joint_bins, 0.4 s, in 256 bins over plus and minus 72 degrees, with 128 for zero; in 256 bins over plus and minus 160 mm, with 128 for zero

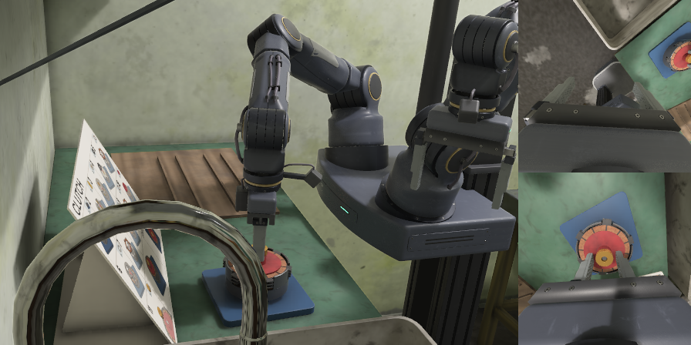R joints -35 77 30 59 -45 72 -93, 426 233 102, 0 0 -100, 28 96 0, 41. L joints 9 -28 -24 119 -28 77 18, 178 422 280, 0 0 -100, 71 -70 0, 110. Torso joints 533. Base. Camera 708 1115 611, -28 -89 -37, -96 28 6

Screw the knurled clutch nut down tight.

128 128 128 128 128 128 128 3 128 128 128 128 128 128 128 255 128 128 128 128
